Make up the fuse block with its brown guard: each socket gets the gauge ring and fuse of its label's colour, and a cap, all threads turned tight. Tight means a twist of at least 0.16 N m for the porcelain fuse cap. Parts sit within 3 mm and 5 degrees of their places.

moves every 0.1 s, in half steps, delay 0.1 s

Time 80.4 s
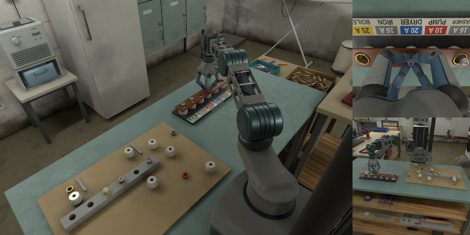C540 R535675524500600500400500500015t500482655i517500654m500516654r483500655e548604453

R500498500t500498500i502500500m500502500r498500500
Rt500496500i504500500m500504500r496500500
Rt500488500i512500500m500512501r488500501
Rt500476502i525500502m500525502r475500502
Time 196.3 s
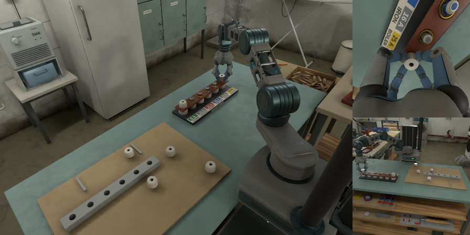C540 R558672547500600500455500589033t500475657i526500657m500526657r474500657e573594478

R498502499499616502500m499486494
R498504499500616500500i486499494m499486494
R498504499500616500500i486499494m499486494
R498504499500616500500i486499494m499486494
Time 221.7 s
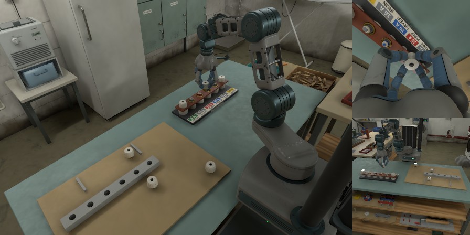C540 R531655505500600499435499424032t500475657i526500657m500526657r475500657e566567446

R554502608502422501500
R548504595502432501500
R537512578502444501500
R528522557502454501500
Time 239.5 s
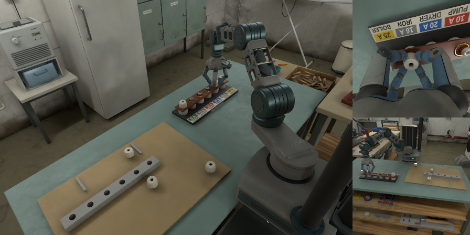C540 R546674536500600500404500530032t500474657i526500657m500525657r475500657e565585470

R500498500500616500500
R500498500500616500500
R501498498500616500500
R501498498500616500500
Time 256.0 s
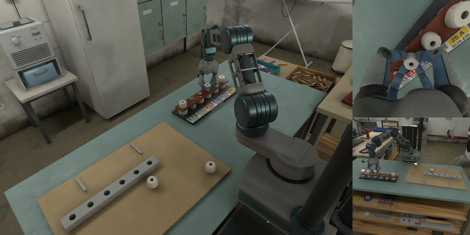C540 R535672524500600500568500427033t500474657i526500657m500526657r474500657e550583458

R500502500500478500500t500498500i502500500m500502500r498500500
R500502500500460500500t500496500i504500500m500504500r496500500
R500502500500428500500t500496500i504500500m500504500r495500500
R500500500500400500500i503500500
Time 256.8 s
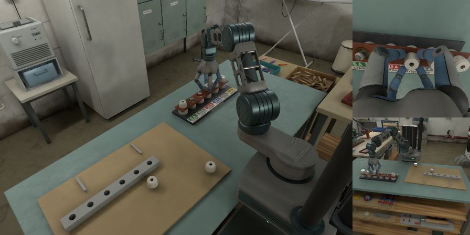C540 R535672524500600500598500520045t500468657i532500657m500532657r468500657e552581458

R500500500498384499500
R500500500499384502500
R500498500499384502500
R500498500500384500500
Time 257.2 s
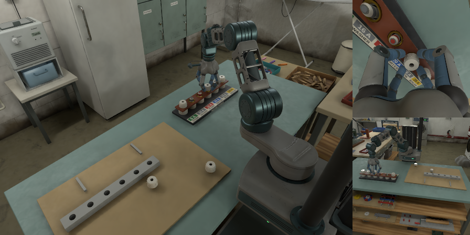C540 R535673524500600500559500581046t500468657i532500657m500532657r468500657e554580459

R500500500500384500500
R500500500500386500500
R502500501500386500500
R500500500500384500500
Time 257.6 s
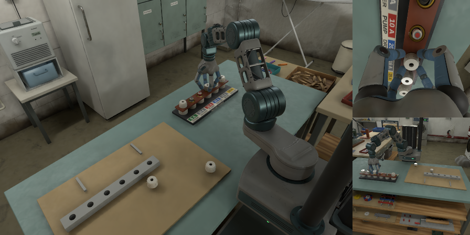C540 R535672524500600500470500595046t500468657i532500657m500532657r468500657e556579460

R500500500500384500500
R500500500500384500500
R500500500500384500500
R500500500500384500500
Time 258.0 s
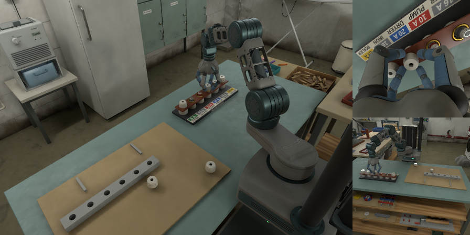C540 R535672524500600500414500550046t500468657i532500657m500532657r468500657e558579461

R500500500500386500500
R500500500500386500500
R500500500500384500500
R500498500500384500500
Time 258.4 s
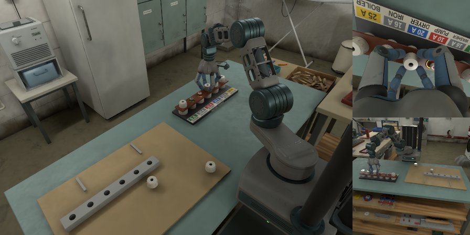C540 R535672524500600500408500460046t500468657i532500657m500532657r468500657e560579462

R500498500500384500500
R500500500500384500500
R500500500500384500500
R500500500500394500500
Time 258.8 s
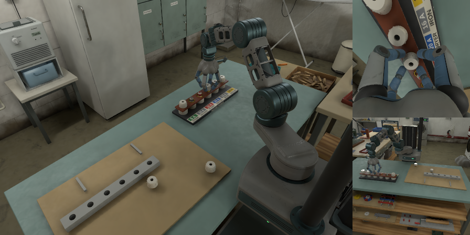C540 R535672524500600499468500405046t500468657i532500657m500532657r468500657e562580463

R500500500500432500500
R500500500502472501500
hold
hold
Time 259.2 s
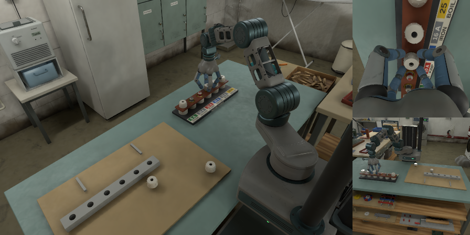C540 R535672524500600500510500400046t500468657i532500657m500532657r468500657e564580464

hold
R498500499500506500500t500505500i496500500m500496500r505500500
R500500500500510500500
R500500500500522500500t500505500i496500500m500496500
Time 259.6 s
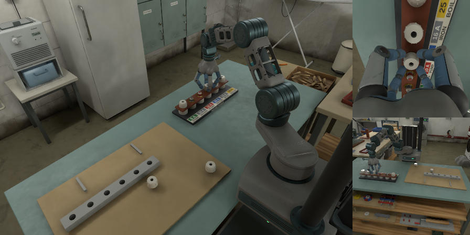C540 R535672524500600500507500400042t500470657i531500657m500531657r470500657e564580463

R500500500500538500500t500505500i496500500m500495500r505500500
R500500500500570500500t500501500i496500500r505500500
R501500498500598500500t500499500i495500500m500495500
R501500498500612500500t500503499i497500499m500497499r503500499
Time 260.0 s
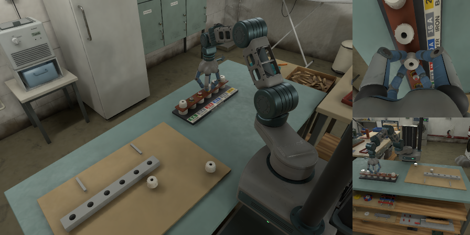C540 R535672524500600500479500402035t500473658i528500658m500527658r473500658e563579463

R500500500500616500500t500508497i492500496m500492496r509500496
R500502500500616500500t500512495i486500493m500487493r515500492
R500500500500616500500i486500493m500486493r516500492
R501500498500616500500r515500493
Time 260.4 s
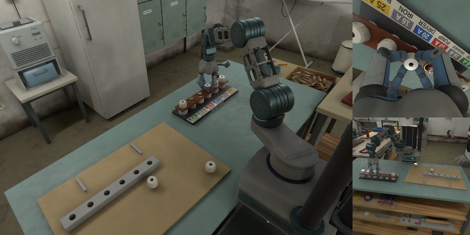C540 R535673524500600500409500458032t500474657i526500657m500525657r474500657e561579462

R501500498500616500500i487500494
R501498498500616500500
R500498500499616502500
R501498498499616502500
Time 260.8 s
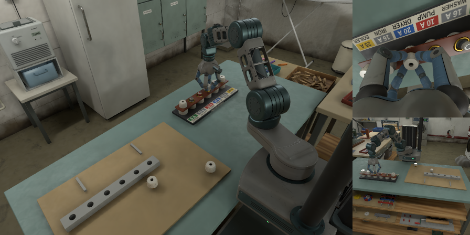C540 R535673524500600500408500539032t500474657i526500657m500525657r474500657e558579461

R501498498500616500500
R499500497498616499500
R501498498500616500500
R501498498500616500500
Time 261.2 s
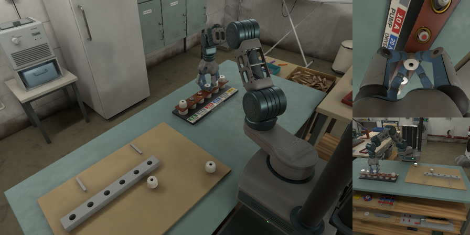C540 R535673524500600500468500595032t500474657i526500657m500526657r474500657e556579461

R501498498500616500500
R499498497500616500500
R499500497500616500500
R499500497500616500500
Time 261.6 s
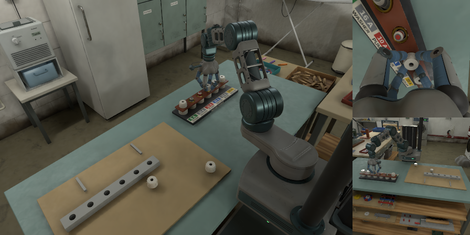C540 R535673524500600500549500587032t500474657i526500657m500526657r474500657e554580460

R500498500500614500500
R498498499500614500500
R499498497502616501500
R499498497502616501500
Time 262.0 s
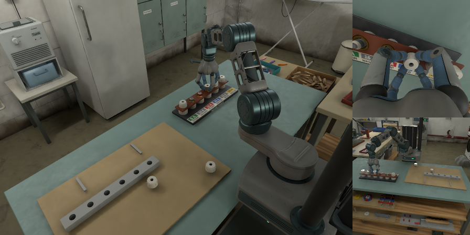C540 R535673524500600499597500523032t500474657i526500657m500526657r475500657e552581459

R498498499500616500500
R500498500500616500500
R500498500501608498500
R498498499501570498500
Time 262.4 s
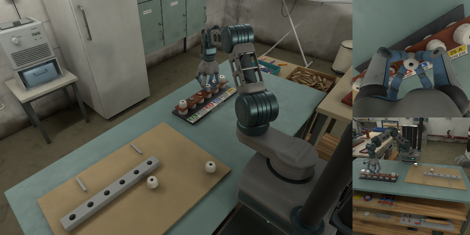C540 R535673524500600500582500443032t500474657i526500657m500526657r475500657e551582458

hold
hold
hold
hold
R500498500500496500500t500507497i490499496m499490496r512499495
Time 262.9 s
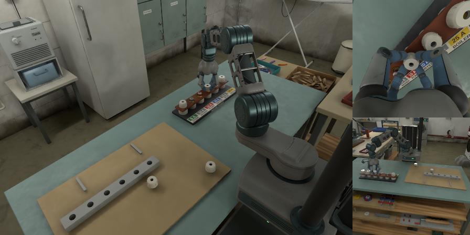C540 R535673524500600500569500427032t500474657i526500657m500526657r475500657e550583458

R500498500500490500500t500502500i497500499m500497499r504500499
R500498500500478500500t500499500i501500500m500501500r499500500
R500498500500462500500t500497500i503500500m500503500r497500500e499500497
R500500500500430500500t500496500i504500500m500504500r495500500
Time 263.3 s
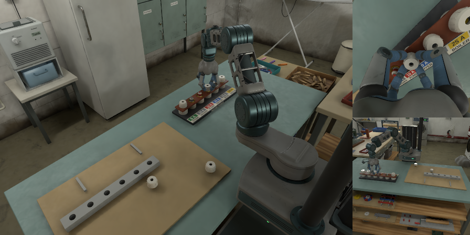C540 R535673524500600500577500436035t500473657i527500657m500527657r473500658e550583458

R501500498500402500500t500496500
R501500498500388500500
R502500501500386500500i501500500m500502500r498500500
R500500500498384499500t500499500i501500500
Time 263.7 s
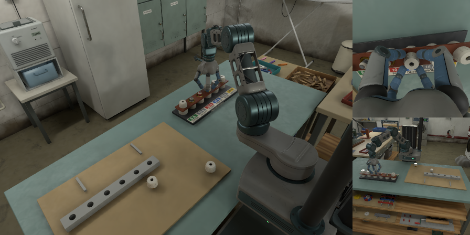C540 R535673524500600500600500500043t500469657i531500657m500530657r469500658e551582458

R500500500498384499500t500499500i502500500m500502500
R500500500500384500500r499500500
R500500500499384502500
R500500500500384500500
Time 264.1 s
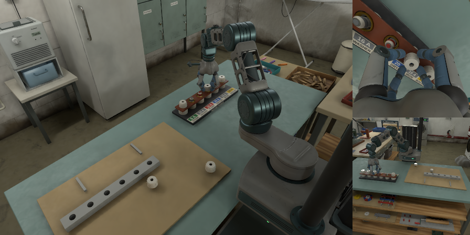C540 R535673524500600500567500574045t500468657i532500657m500532657r468500658e553581459

R500500500500384500500
R500500500500384500500
R502500501498386499500
R502500501498386499500
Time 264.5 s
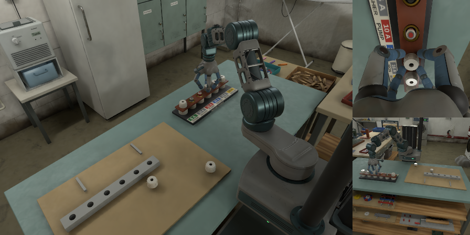C540 R535673524500600500490500599046t500468657i533500657m500533657r467500658e555580460

R500500500500384500500
R498498499500384500500
R500498500500384500500
R500500500500384500500
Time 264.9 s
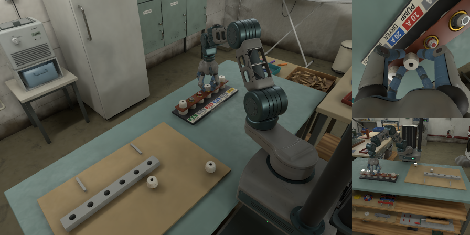C540 R535673524500600500419500559046t500468657i533500657m500533657r467500658e557579461

R500500500500386500500
R500500500500386500500
R500500500500384500500
R500500500500384500500
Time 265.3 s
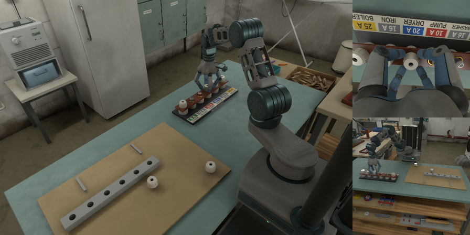C540 R535673524500600500402500480046t500468657i533500657m500533657r467500658e559579462

R500500500500384500500
R500500500500384500500
R500500500500384500500
R500500500500386500500
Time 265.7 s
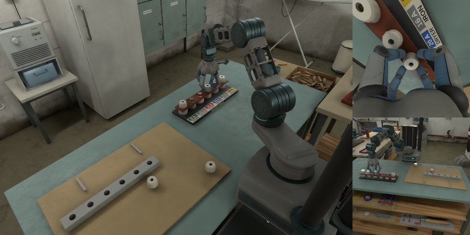C540 R535673524500600500449500414046t500468657i533500657m500533657r467500658e561579463

R500500500500392500500
R500500500500430500500
hold
hold
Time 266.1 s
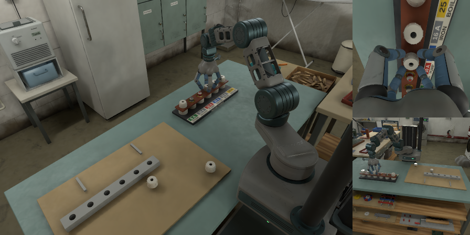C540 R535673524500600500507500400046t500468657i533500657m500533657r467500658e563580464

hold
hold
R500498500500500500500t500505500i496500500m500496500r505500500
hold
Rt500505500i496500500m500496500r505500500
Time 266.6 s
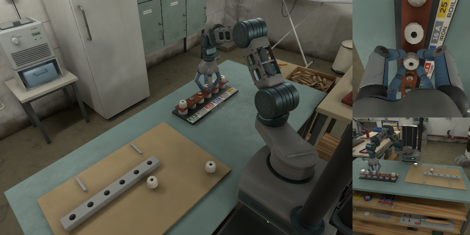C540 R535673524500600500509500400044t500469657i532500657m500532657r468500658e563580464

Rt500505500i496500500m500496500r505500500
Rt500499500i496500500m500496500r505500500
Rt500499500i499500500m500496500r501500500
Rt500505498i495500498m500495498r506500497
Rt500512496i486500494m500486494r515500493
Rt500517493i477500489m500478489r524500488
Rt500517492i476500488m500477488r524500487
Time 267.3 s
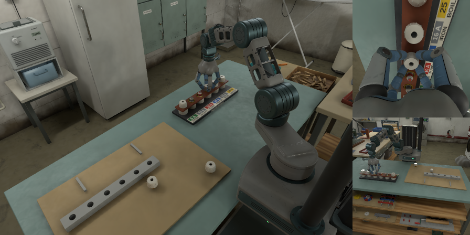C540 R535673524500600500509500400033t500474657i527500657m500526657r474500657e563580464

R501500498500510500500r524500488
R501500498500530500500t500516493
R501500498500558500500
R501500498500590500500
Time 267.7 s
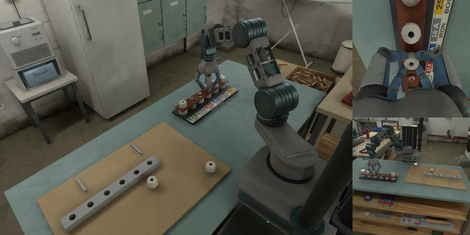C540 R535673524500600500495500400032t500474657i527500657m500526657r475500657e563580464

R501500498500610500500
R501500498500616500500
R501500498500616500500
R501500498500618500500
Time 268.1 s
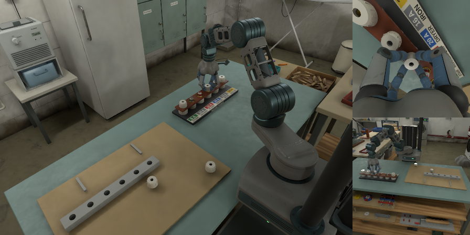C540 R535673524500600500427500432032t500474657i526500657m500526657r475500657e561579463

R501500498500618500500
R501500498498616499500
R499500497498616499500
R499500497500616500500
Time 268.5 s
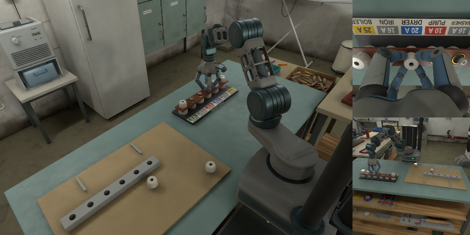C540 R535673524500600500400500509032t500474657i526500657m500526657r475500657e559579462

R499500497500616500500
R499500497500616500500
R499500497500616500500
R499500497500616500500i477501489r523501489
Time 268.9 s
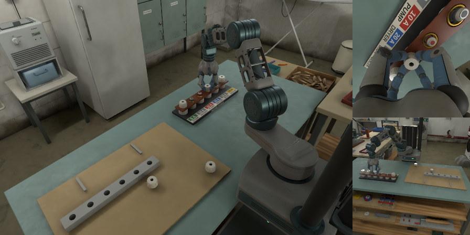C540 R535673524500600500440500580032t500474657i526500657m500526657r475500657e557580461

R499500497500616500500i477501489r523501489
R498500499500616500500i477501489r523501489
R498500499500616500500i477501489r523501489
R498500499500614500500i477501489r523501489
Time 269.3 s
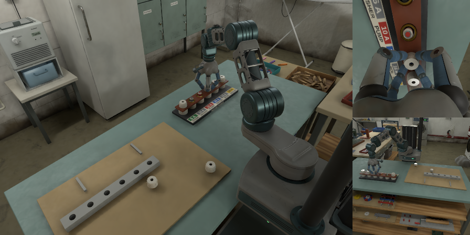C540 R535673524500600500509500600032t500474657i526500657m500526657r475500657e555580460

R498500499500614500500i477502489r523502489
R498500499500616500500i477502489r523502489
R498500499500616500500i477502489r523502489
R498500499500616500500i477502489r523502489
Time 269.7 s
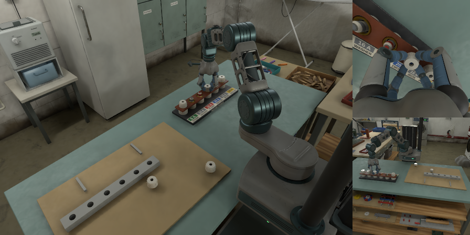C540 R535674524500600499586500551032t500474657i526500657m500526657r475500657e553581460

R500500500501616498500i477502489r523502489
R500500500501616498500i477502489r523502489
R500500500502616501500i477502489r523502489
R500500500502618501500i477502489r522502489
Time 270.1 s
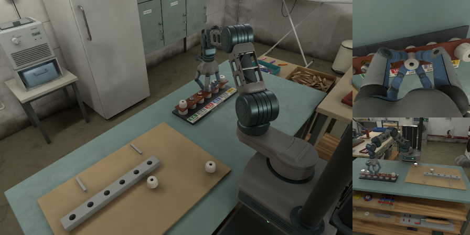C540 R535674524500600499596500472031t500475657i526500657m500526657r476500657e551582459

R500500500500594500500i477502489m500478489r522502489
R504502500498552499500i477502488r521502489
Rt500513494i476503488m500475487r521503489
Ri476503488r521503490
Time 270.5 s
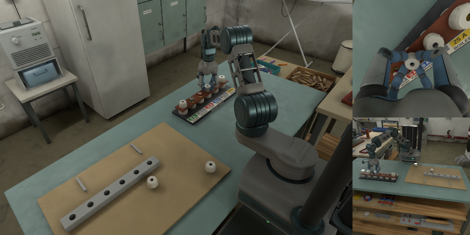C540 R534674524500600500570500429031t500477656i527500657m500527657r476500657e550583458

Ri477503489r521503490
Rt500510496i482502492m500481492r516503493
R503500499t500503499i494501498m500493498r505501498
Rt500499500i501500500m500501500r499500500
Rt500497500i503500500m500503500r497500500
Rt500496500i505500500m500505500r495500500
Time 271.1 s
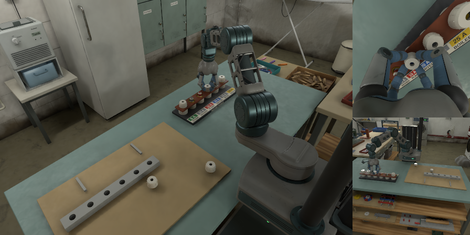C540 R534673524500600500570500428033t500475657i528500657m500527657r475500657e550583458

Rt500492500i507500500m500508500r491500500
Rt500492500i504500500m500504500
Rt500495500r495500500
R500496500
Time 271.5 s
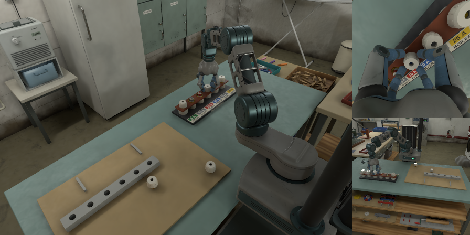C540 R535674524500600500569500427049t500466657i533500657m500534657r467500657e550583458

R500480500i502500500
R501460498
R495434490i501500500
R488420476500496500500
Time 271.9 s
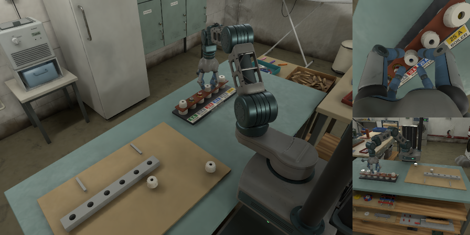C540 R535668523500600500569500427049t500466657i534500657m500534657r466500657e550582457

R471432440500478500500
R457458403500456500500
R448480382500442500500
R445492377499436497500
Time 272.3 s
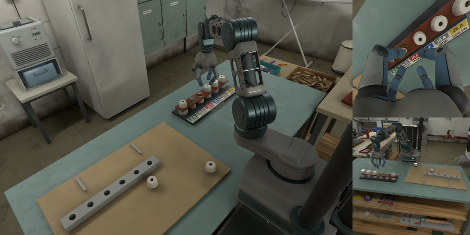C540 R530657512499600500579501439049t500466657i534500657m500534657r466500657e549573445

R447498380499434497500
R445500379498432499500
R445500379498432499500e486478412
R445500379498434499500
